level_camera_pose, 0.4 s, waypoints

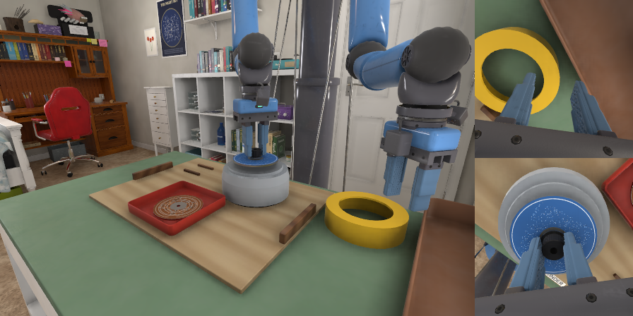R 40 171 594, 0 100 0, -96 0 -29, 27. L 284 200 392, -1 100 0, 19 0 -98, 46. Base. Camera 295, -1 31 95, 100 2 0
R510543399500600500404500471027 L571550348499600500519500402046 B500500500

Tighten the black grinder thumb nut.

R510543399500600500403500475042
